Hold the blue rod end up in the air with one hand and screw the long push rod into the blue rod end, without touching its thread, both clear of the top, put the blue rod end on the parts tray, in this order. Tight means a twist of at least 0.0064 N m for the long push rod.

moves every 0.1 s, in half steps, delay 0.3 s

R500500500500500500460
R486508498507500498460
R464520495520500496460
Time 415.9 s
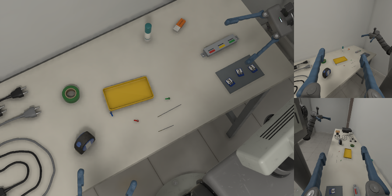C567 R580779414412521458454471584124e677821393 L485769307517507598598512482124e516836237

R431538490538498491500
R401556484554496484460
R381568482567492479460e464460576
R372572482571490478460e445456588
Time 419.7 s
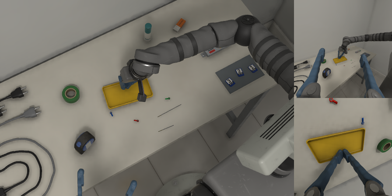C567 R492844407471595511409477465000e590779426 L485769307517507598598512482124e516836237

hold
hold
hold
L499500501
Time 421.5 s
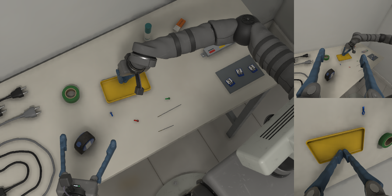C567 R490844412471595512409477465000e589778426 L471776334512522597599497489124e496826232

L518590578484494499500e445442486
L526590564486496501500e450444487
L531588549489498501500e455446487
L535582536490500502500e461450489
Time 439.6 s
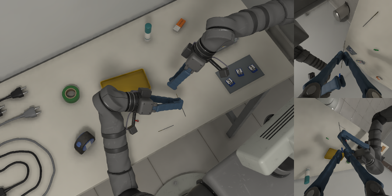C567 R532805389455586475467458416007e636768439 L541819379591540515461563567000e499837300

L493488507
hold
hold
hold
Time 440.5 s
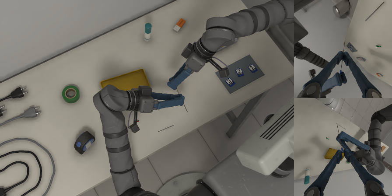C567 R532804389455586475467458416007e636768439 L542816381591537519461563567000e501837301

hold
hold
hold
R500502500505510494500 L499500501495488506500
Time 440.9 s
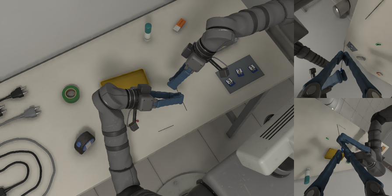C567 R532804389455586475467458416007e636768439 L541814382591537519461563567000e501836302

R500502503512520487500 L499500501489478512500e492502485
R501502501516528482500 L499498501484470518500
R501502501519532479500 L499500501483468519500
R501502501519532479500 L500500503483468519500e488498489
R501502501517530481500 L500500500484470518500e480494490
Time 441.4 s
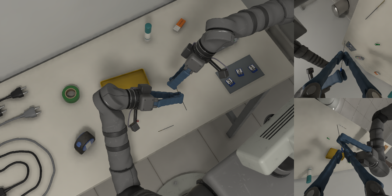C567 R532805389456587477464459416007e633766439 L541815382590539521458563565000e501837302

R501502501512522487500 L499500499488480513500e480494493
L501502499e488496495
hold
R499500501
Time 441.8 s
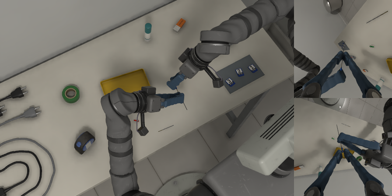C567 R532805390465593495443475422007e623758439 L541815382578553533438563547000e498836299

hold
hold
hold
L501500499500500500510
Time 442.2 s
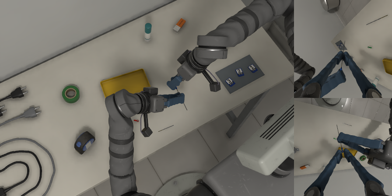C567 R532805390468595500438479424007e620756439 L541815382575556535434562542000e497836299

hold
hold
hold
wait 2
L499500499
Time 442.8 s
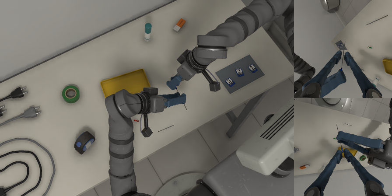C567 R532805390468595500438479424007e620756439 L541815382575556535434562542011e497836299

L491498492
L483498482
L476494470
R500500500500502500500 L472496462
R503502500492514500500 L480512453
R503506500482532502500 L489528450504500498500
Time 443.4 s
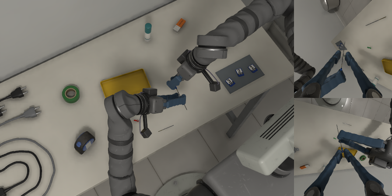C567 R532805390467595500438479424007e620756439 L540815381575556535434562542016e496836298

R506508503468554503500e528556501 L478526456528508496500
R506510505456572504500 L453512469558514493500
R509512508449584503500 L428494484579516490500
R509514508446588500500 L418482496589512491500e539518436
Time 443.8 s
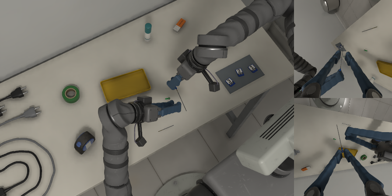C567 R532805390467594498433475430007e621758439 L536816374575556535434562542016e495837290

R510514507443588497500 L415474505590508495500e536514460
R509514505443586495500 L415468507591502498500e533512478
R509512508440586492500 L420468511586498499500e528510493
R509512508440584489500 L430470515578494500500
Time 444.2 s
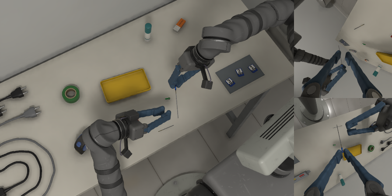C567 R534807391463592490413462467007e628770438 L528817370580539545440548565016e500840276

R509512508438582485500 L459478519555494498500
R509514505438580482500 L486486522533496500500
R509512505439578481500 L505494518
R509512505444572482500 L514498515
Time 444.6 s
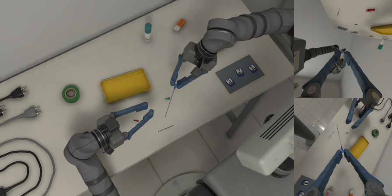C567 R535809392458588477412466534007e635782436 L513811371581508558442505581016e505842273

R507508504461550487500e522542479
hold
L501500501
hold
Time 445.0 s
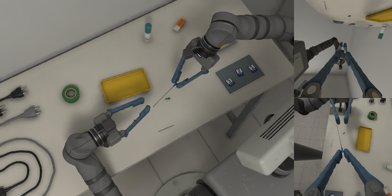C567 R537811393454582467436495577007e641791432 L512809374580499559441494580016e507843276

R500500500500500500500
hold
L501500501485500489500
L507500504460500472500
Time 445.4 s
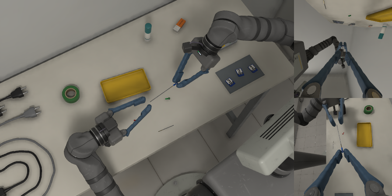C567 R537812393453581465445504584007e642794430 L512809375580499560441494580016e508843276

L512498505438500455500e524506519
L515498508425500446500e528508525
L513500509420500442500
L513500509420500442500
L513500509420500442500
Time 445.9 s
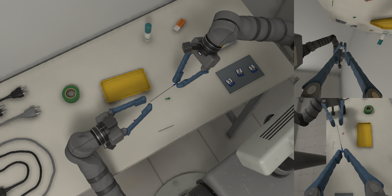C567 R537812393453581465445504584007e642794430 L513809375580500560441515579016e509843277

L513500509420500442500e530504530
L512500511419500441500
L512500511419500441500
L510500509434500451500
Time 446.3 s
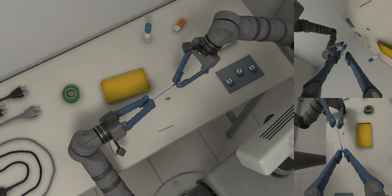C567 R537812393453581465445504584007e642794430 L515809377580500560453561563016e514845281

L507500504459500471500
hold
hold
L500500500
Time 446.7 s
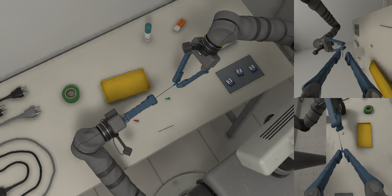C567 R537812393453581465445504584007e642794430 L517809378580500560481595525016e519845286

hold
L500500500500500500484
hold
hold
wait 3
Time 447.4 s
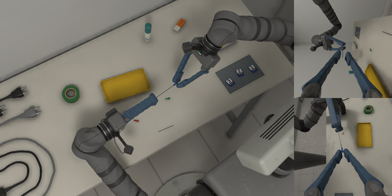C567 R537812393453581465445504584007e642794430 L518809379580501560489598513016e519845287

hold
hold
L500500500537500528500
L500500500574500553500e482498481
L500500500602500575500e475498474
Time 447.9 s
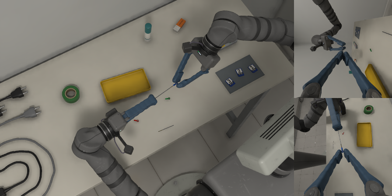C567 R537812393453581465445504584007e642794430 L518809379580501560489598513000e519845287

L500500500609500579500e473496473
L500500500611500583500e469496472
L500500500611500583500e469494472
L500500500611500583500e470494473
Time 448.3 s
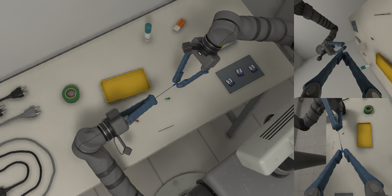C567 R537812393453581465445504584007e642794430 L518809379580501560462578550000e517845284

L500500500611502583500e472494475
L500500500611502583500e472494477
L500500500611500583500e473492479
L500500500612500582500e476492479
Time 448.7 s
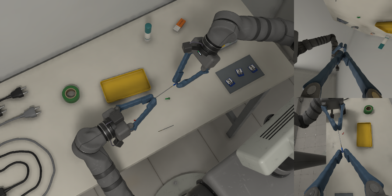C567 R537812393453581465445504584007e642794430 L518809379580501560440508580000e512844280

L500500500612500582500e478494480
L500500500612500582500e479492481
L500500500611500583500e479492484
L500500500611500583500e479492484
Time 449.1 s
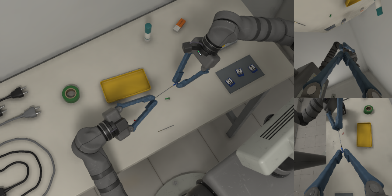C567 R537812393453581465446504584007e642794430 L518809379580501560456433560000e507843276

L500500500611500583500e481492485
L500500500612502582500e482492487
L500500500612502582500e482492487
L500500500612502582500e484492488
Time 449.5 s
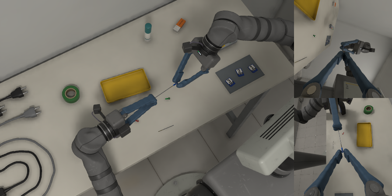C567 R537812393453581465445504584007e642794430 L518809379580501560499400502000e503842273

L500500500611500583500e484492488
L500500500611500583500e485494489
L500500500611500583500e485494489
L500500500611502583500e487494491
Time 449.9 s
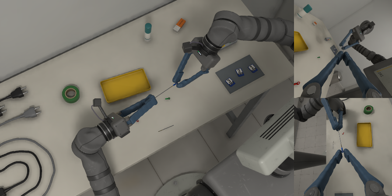C567 R537812393453581465445504584007e643794430 L518809379580500560538423449000e500840271

L500500500612502584500e485494492
L500500500612502584500e487494494
L500500500612502582500e488494492
L500500500612502582500e490494493
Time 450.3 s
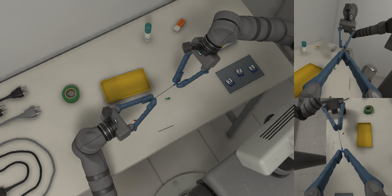C567 R537812393453581465445504584006e642794430 L518809379580501560560503420000e498839269

L500500500605500578500e490496493
L500500500575500557500e494496495
L500500500540500530500
hold
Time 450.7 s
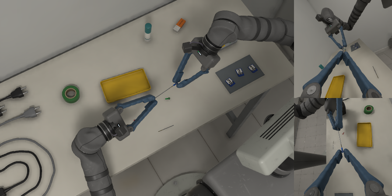C567 R537812393453581465445504584006e642794430 L518809379580501560544568441000e496838268

hold
hold
L500500500500500500510
L500500500500500500506
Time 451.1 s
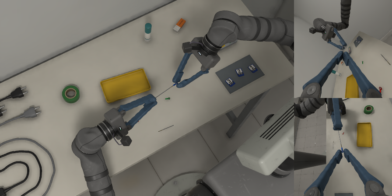C567 R537812393453581465445504584006e642794430 L518809379580501560523592468000e495838267

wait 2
L500500500494500495500
L500500500463500472500
L500500500428500446500e507504504
L500500500400500426500e509506505
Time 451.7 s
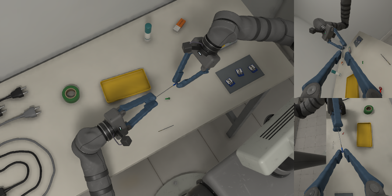C567 R537812393453581465445504584006e642794430 L518809379580501560523592468012e495838267

L500500500391500418500e513506506
L500500500388498416500e513506506
L500500500385498416500e513506506
L500500500385500416500e515506508
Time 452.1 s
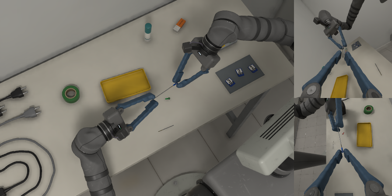C567 R537812393453581465445504584006e642794430 L518809379580501560543568441012e496838268

L500500500385500416500e513506509
L500500500388500416500e516506509
L500500500388498416500e516508509
L500500500385498416500e516508509
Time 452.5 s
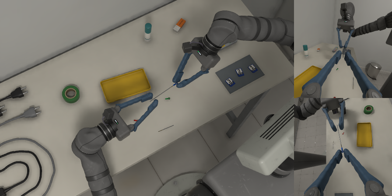C567 R537812393453581465445504584006e642794430 L518809379580501560560503420012e498839269

L500500500385498416500e518508510
L500500500385500416500e518508513
L500500500388500416500e518508513
L500500500388500416500e519508515
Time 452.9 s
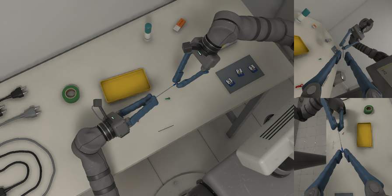C567 R537812393453581465445504584006e642794430 L518809379580500560537421451012e500840270

L500500500386500414500e521508516
L500500500385500416500e522508517
L500500500385500416500e522508517
L501500501386500417500e522508520
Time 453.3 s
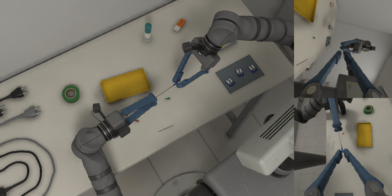C567 R537812393453581465445504584006e642794430 L518809379580500560490401513012e504842273

L500500500386498417500e524508521
L500500500386500417500e525506523
L500500500385500416500e527506524
L500500500385500416500e525506526
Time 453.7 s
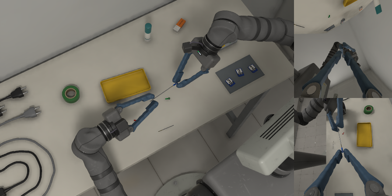C567 R537812393453581465445504584006e642794430 L518809379580500560450446568012e507843276

L500498500386500414500e528506525
L500498500388500416500e530506527
L500500500388500416500e530504530
L501500501385500416500e531504531
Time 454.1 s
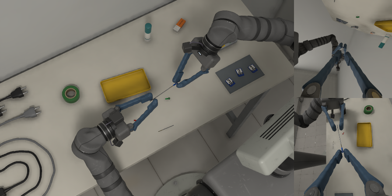C567 R537812393453581465445504584006e642794430 L518809379580501560441515579012e512844280

L501500501391500421500e529502531
L501500501422500443500
hold
hold
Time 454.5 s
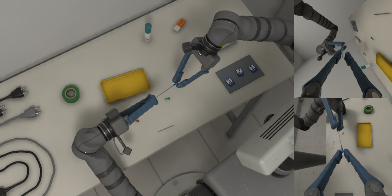C567 R537812393453581465445504584006e642794430 L518809379580500560472589537012e517845284

L500500500497500497488
hold
hold
hold
